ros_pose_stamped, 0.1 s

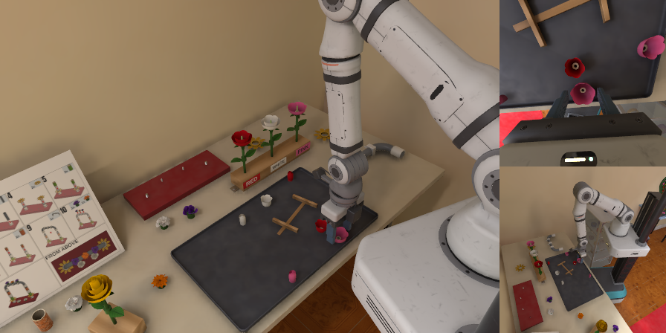R 373 80 754, 1 0 -100, 34 -94 0, 55. Base. Camera -202 500 1553, 73 -24 -63, -36 -93 -6
pose: {position: {x: 0.3726, y: 0.0798, z: 0.7545}, orientation: {x: 0.985, y: 0.173, z: 0.004, w: 0.001}}
gripper: {position: 0.0548}
base: {forward: 0.0000, left: 0.0000, turn_left: 0.000}

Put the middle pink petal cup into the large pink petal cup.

pose: {position: {x: 0.3721, y: 0.0802, z: 0.7542}, orientation: {x: 0.985, y: 0.173, z: 0.004, w: 0.001}}
gripper: {position: 0.0418}
base: {forward: -0.0001, left: 0.0000, turn_left: 0.000}
